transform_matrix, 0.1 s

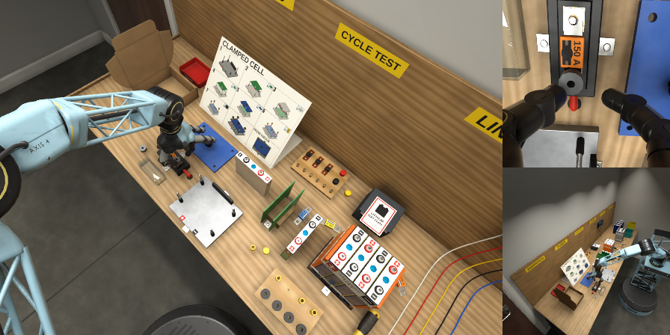R 558 -546 852, 0 2 -100, 0 -100 -2, 36, tips 0 -33 176, 30 124 157, 0 27 178, -30 124 157. Base. Camera 75 -357 1712, 29 -35 -89, -71 -70 4
matrix: 1.000 -0.004 0.004 0.558 -0.004 -1.000 0.016 -0.546 0.004 -0.016 -1.000 0.852; gripper: 0.036; thumb: 0.000 -0.033 0.176; index: 0.030 0.124 0.157; middle: 0.000 0.027 0.178; ring: -0.030 0.124 0.157
base: 0.000 0.000 0.000

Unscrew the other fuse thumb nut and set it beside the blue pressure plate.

matrix: 1.000 -0.003 0.003 0.555 -0.003 -1.000 0.008 -0.559 0.003 -0.008 -1.000 0.849; gripper: 0.023; thumb: 0.000 -0.027 0.175; index: 0.030 0.125 0.157; middle: 0.000 0.026 0.178
